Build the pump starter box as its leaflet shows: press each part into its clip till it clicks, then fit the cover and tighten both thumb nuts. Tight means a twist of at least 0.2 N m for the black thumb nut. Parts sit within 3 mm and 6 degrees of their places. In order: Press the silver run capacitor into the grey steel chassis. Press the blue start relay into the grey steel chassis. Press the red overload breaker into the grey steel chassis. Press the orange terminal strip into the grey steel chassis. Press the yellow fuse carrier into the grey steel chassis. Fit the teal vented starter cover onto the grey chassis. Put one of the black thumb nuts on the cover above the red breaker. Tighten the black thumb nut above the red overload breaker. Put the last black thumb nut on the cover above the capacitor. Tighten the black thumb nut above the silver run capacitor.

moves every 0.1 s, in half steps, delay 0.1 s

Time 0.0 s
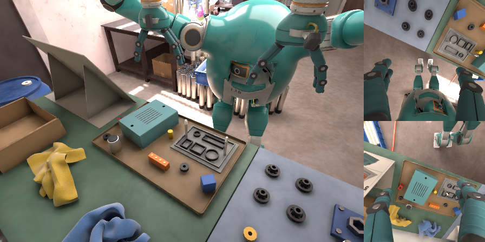C540 R479560403500600499597500476126t500425646i512574647m488574647e436525461 L557560354500600499403501524126t500575645i512426647m488426647e628522352

hold
B500502497
B501507490
B503514480
B504521470
B505527462
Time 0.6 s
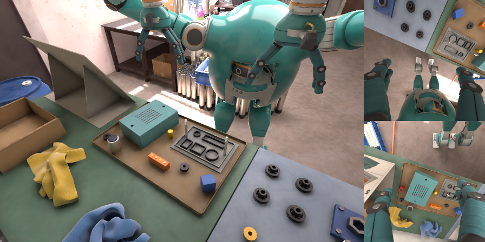C540 R480560406500600499596500471126t500425646i512574647m488574647e441525466 L556560352501600499404501529126t500575645i512426647m488426647e627522347

B506531457
B507533454
B507532454
B507531454
B506528459
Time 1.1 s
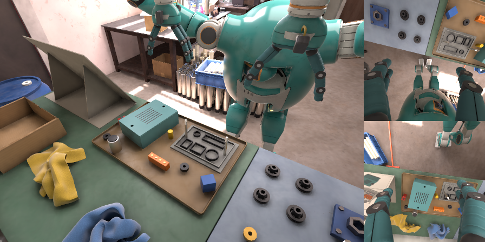C540 R487560413500600499590500457126t500425646i512574647m488574647e455525477 L553560348500600499410501543126t500575645i512426647m488426647e624522334

B505524466
B503519474
B502512483
hold
hold
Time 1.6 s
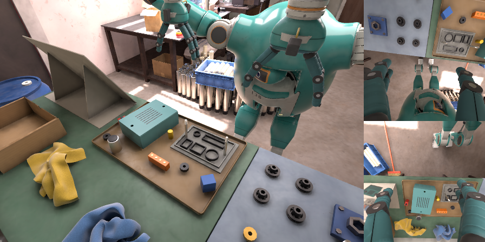C540 R492560418500600499585500448126t500425646i512574647m488574647e469525485 L551560346500600499415500552126t500575645i512426647m488426647e619522323

hold
hold
hold
R497500497t500504500i500496500m500496500 L522500494e524490499
R493500497t500512500i500488500m500488500 L543500489e553484498
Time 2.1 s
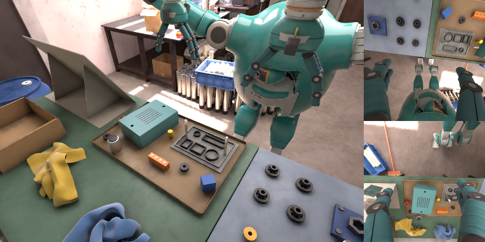C540 R491560418500600499585500448126t500426646i512573647m488573647e469525485 L553560346500600499415501552126t500575645i512426647m488426647e621521323

R490498494502500501500 L574498483e583492493
R487498490t500510499i500490499m500490499 L596500476e599506491
R485496490t500507499i500490499m500490499 L606500472e608512494
R484498491t500506500i500489500m500489500 L604502473e607514502
R488498493t500506500i500488500m500488500 L584500480
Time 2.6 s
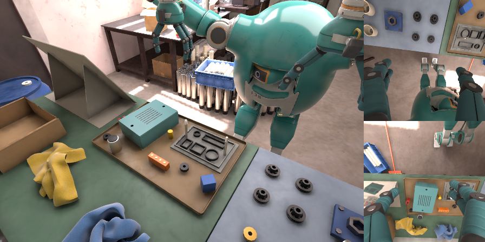C540 R488560416500600500585500448099t500440645i512557646m488557646e470523485 L575560340500600499415500552126t500575645i512426647m488426647e641521322

R491500494t500506500i500487500m500487500 L557500487
Rt500507500i500488500m500488500 L529500492
Rt500508500i500488500m500488500
Rt500509500i500488500m500488500
Rt500509500i500494500m500494500
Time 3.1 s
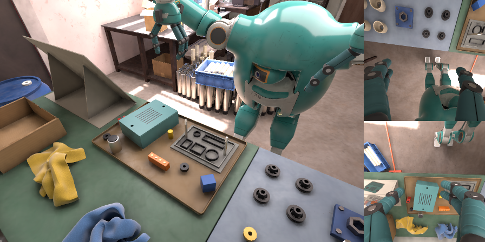C540 R487560415500600500585500448069t500452646i512537647m488537647e470522484 L585560338500600500415501552126t500575645i512426647m488426647e655523323

Rt500509500i500495500m500495500
Rt500509500i500496500m500496500
R494500498499502497500t500507500i500499500m500499500
R489498495497506497500t500510499i500491499m500491499
R481498492493508495500t500503500i500499500m500499500
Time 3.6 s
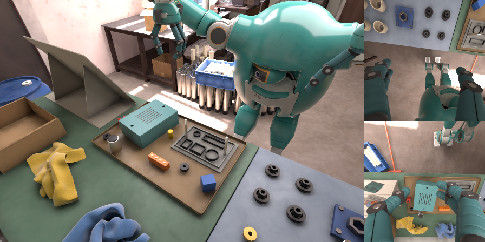C540 R486560414501600499584499446050t500464645i512531646m488531646e470523484 L585560338500600500415501552126t500575645i512426647m488426647e655523323

R474500489491512494500t500504500i500497500m500497500e491518505
R466500488492514493500i500502500m500502500e491518505
R459500483491516490500e487526505
R454506481489518489500e483534500
R451510478490520487500 L500500500
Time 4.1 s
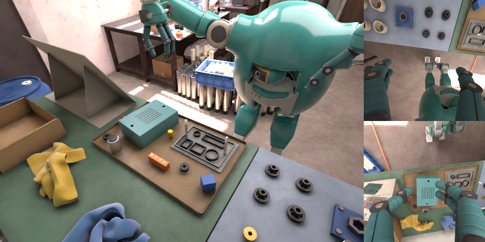C540 R476560410509599490575487436045t500468645i512530646m488530646e466530485 L585560338500600499415501552126t500575645i512426647m488426647e655523323

R448512474490522487500e480540490
R445520471493524486500e476546484
R443524466493522484500e476546475
R445530460495520485500e477542467
R450536454499520487500e478540459
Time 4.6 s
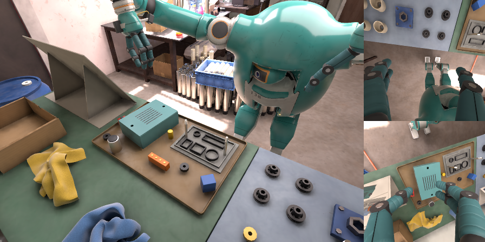C540 R461566401520596481558472423046t500468645i512530646m488530646e460541480 L585560338500600499415501552126t500575645i512426647m488426647e655523323

R454538449500520489500e481532456
R460540445502518490500e484528450
R465542443506516491500e486524440
R470542440509514495500e490516435
R475538438511512500500e495508433
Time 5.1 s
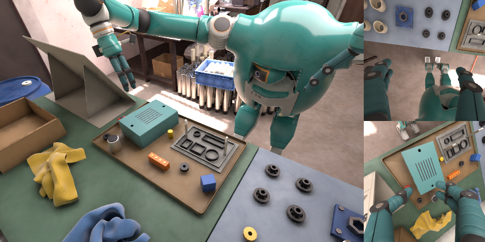C540 R451576386526595481542471414046t500468645i512530646m488530646e456549464 L585560338501600499415501552126t500575645i512426647m488426647e655523323

R480532438511512505500e497500432 Le500500500
R483526441510510506500e501492434 Le498502499
R485520446511510509500e505488435 Le498502499
R486512449513508512500e509482437 Le500500500
R487506453512508513500e511480440
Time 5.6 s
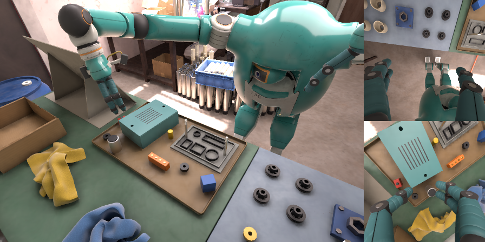C540 R447583372521597489535482408046t500468645i512530646m488530646e456548449 L585560338501600499415501552126t500575645i512426647m488426647e655523323

R486500460511508515500e514478450
R486496466508508516500e514472456
R488492471507506516500e513474462
R488488478507506514500e515476469
R490490483505506513500
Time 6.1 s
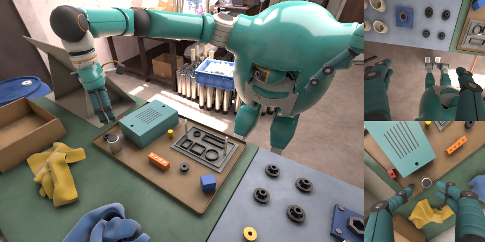C540 R442582362506600498530497405046t500468645i512530646m488531646e460540433 L585560338501600499415501552126t500575645i512426647m488426647e655524323

R493490486503504510500
R493492491501502507500
hold
R499498497501500503500
R500500500
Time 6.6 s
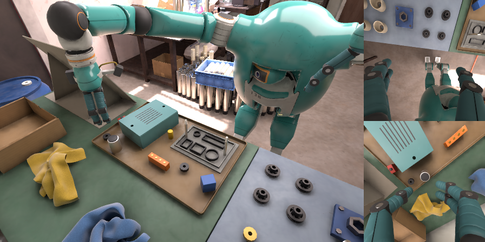C540 R441580360500600500528500404046t500468645i512530646m488531646e461539430 L585560338500600499415501552126t500575645i512426647m488426647e655523323

hold
hold
R500526500e497506507
R502552501e493516512
R502576501e490528513
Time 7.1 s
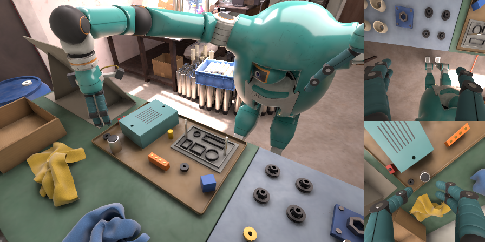C540 R441586360500600500528500404046t500468645i512531646m488531646e461540431 L585560338500600499415501552126t500575645i512426647m488426647e655523323

R500586500e491530511
R500576500
R502556501
R502542501
R500536500
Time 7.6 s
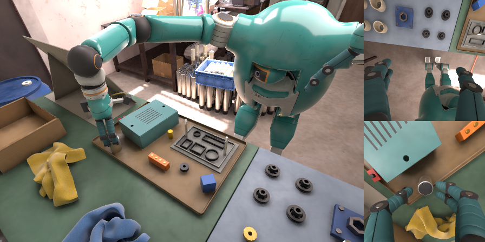C540 R441604360500600500528500404046t500468645i512531646m488531646e459547433 L585560338500600499415501552126t500575645i512426647m488426647e655523323

R500522500
hold
hold
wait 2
Rt500505500i500496500m500496500
hold
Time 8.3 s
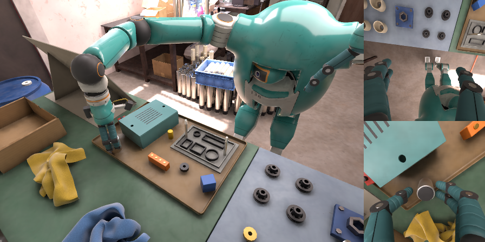C540 R441606360500600500528500404044t500469645i512530646m488530646e459548433 L585560338500600500415501552126t500575645i512426647m488426647e655523323

Rt500505500i500496500m500496500
Rt500505500i500496500m500496500
Rt500505500i500496500m500496500
Rt500505500i500496500m500496500
Rt500505500i500496500m500496500
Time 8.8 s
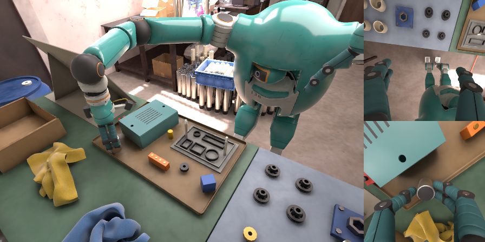C540 R441606360500600500528500404031t500476645i512524646m488525646e459548433 L585560338500600500415501552126t500575645i512426647m488426647e655523323

Rt500499500i500496500m500501500
Rt500504499i500498500m500497500
Rt500514495i500490497m500489497
Rt500524490i500484494m500482494
Rt500519492i500487495m500486495
R500486500t500518493i500486496m500485496
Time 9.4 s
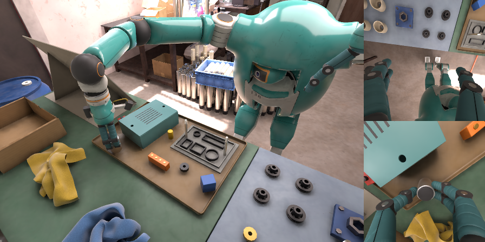C540 R441606360500600500528500404026t500479645i512522646m488523646e459548433 L585560338500600500415501552126t500575645i512426647m488426647e655523323

R501462498
R514434497m500485495
R539414494
R569424489500502500500t500520492i500484494m500483494e508464497
R601454485t500523490i500482493m500481493e508470490
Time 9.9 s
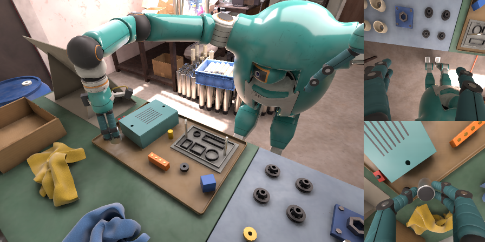C540 R447591359500600500528500404026t500480645i512522646m488523646e460541432 L585560338500600500415501552126t500575645i512426647m488426647e655523323

R620484482t500525489i500480493m500479493
R624502481501502498500i500480493
R625508480
R625516480
R622518481500502500500e520496456
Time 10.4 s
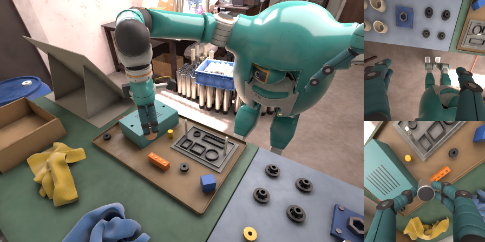C540 R476589355500600500526500404025t500480645i512521646m488523646e462540428 L585560338500600499415501552126t500575645i512426647m488426647e655524323

R624520481
R622522483
R620524482499502497500
R594530486
R553536491
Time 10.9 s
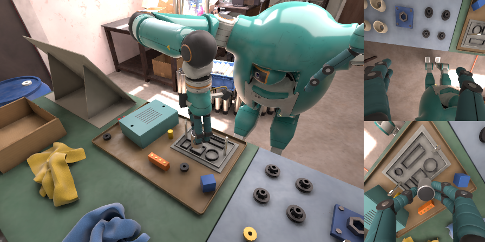C540 R512595350500600500525500403025t500480645i512521646m488523646e471542410 L585560338500600499415501552126t500575645i512426647m488426647e654524323

R523534496
hold
hold
hold
R500500500
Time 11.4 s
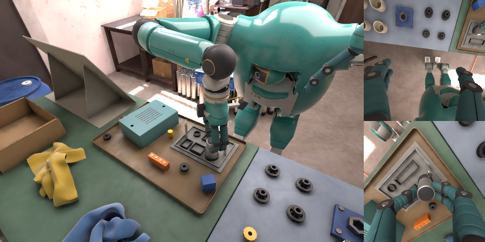C540 R517601349500600500524500403025t500480645i512521646m488523646e472544409 L585560338500600499415501552126t500575645i512426647m488426647e654524323

hold
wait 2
R500504500
R501510498
R501510498502500501500
R500506500
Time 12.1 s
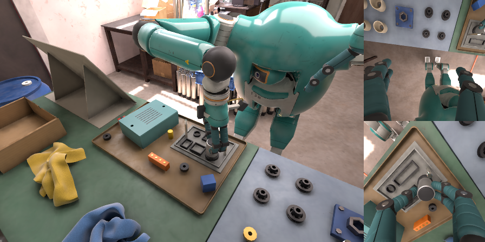C540 R517602349500600500524500403025t500480645i512521646m488523646e472545408 L585560338500600500415501552126t500575645i512426647m488426647e654524323

R502508501
R502512501
R500514500e500502500
R498514499e499498502
R500516500
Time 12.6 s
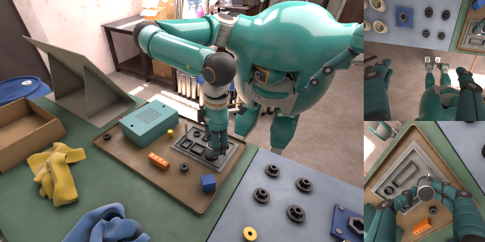C540 R517605349500600500525500403025t500480645i512521646m488523646e472545408 L585559338500600499415501552126t500575645i512426647m488426647e655523323

R500522500
R498530499
R498534499
R497538501
R497540501
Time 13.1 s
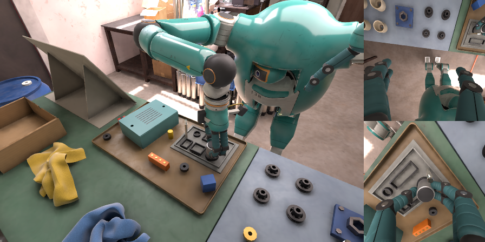C540 R517606349500600499524499403025t500479645i512520645m488522646e472546408 L585559339500600499415501552126t500575645i512426647m488426647e655523323

hold
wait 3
R496522500
R496514500
R496508498
R498502499
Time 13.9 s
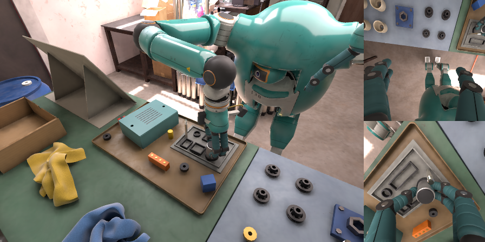C540 R517606349500600500525500403025t500479645i512520645m488522646e472546408 L585560338500600499415501552126t500575645i512426647m488426647e655523323

hold
R497502501
hold
hold
R498498499
R498494499
R498492499
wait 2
R498494499t500513495i500491497m500489497
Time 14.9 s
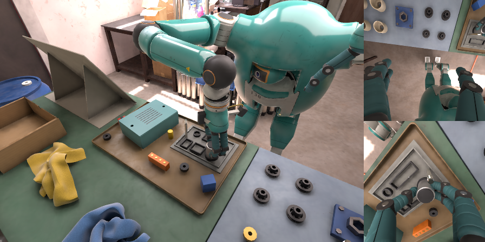C540 R517606349500600500524500403025t500479645i512520646m488523646e472546408 L585560338500600500415501552126t500575645i512426647m488426647e655523323

Rt500500499i500499500m500499500
Rt500499500i500501500m500501500
Rt500498500i500503500m500503500
Rt500497500i500503500m500504500
Ri500503500
R500500500m500502500
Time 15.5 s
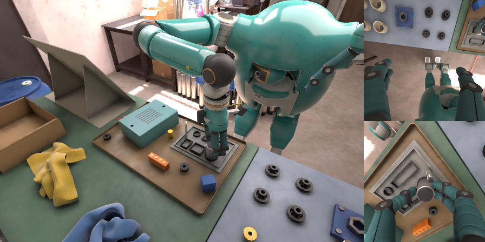C540 R517605349500600500524500403033t500475645i512524646m488526647e472546408 L585560338500600499415501552126t500575645i512426647m488426647e655523323

Rt500498500m500500499
Rt500498500i500501500
Ri500501500m500499500
R500488500i500501500m500500501
R500466500
R495452481i500501500
R489452448500502500500
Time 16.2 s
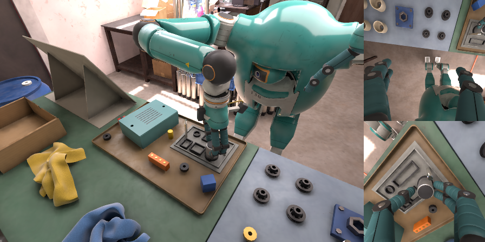C540 R517602349500600500525500403037t500472645i512526646m488527647e472544408 L585560338500600500415501552126t500575645i512426647m488426647e655523323

R484472418500504500500
R480504401500504500500e551506443
R480524410499504502500e553510444
R485522431
R491514458497502501500
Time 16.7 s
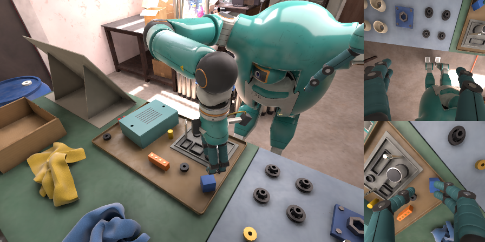C540 R512598327500600501521501402037t500472645i512527646m488527647e485544394 L585560338501600500415501552126t500575645i512426647m488426647e654524323

R496508483
hold
hold
hold
hold
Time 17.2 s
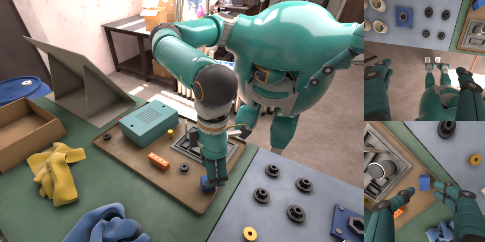C540 R512599323500600500521500402037t500472645i512527646m488527647e486545393 L585560338500600499415501552126t500575645i512426647m488426647e655524323

R500520500500504500500t500498500i500502500m500502499
R500538500500506500500
R500544500t500498500m500502500
R500538500
R500522500
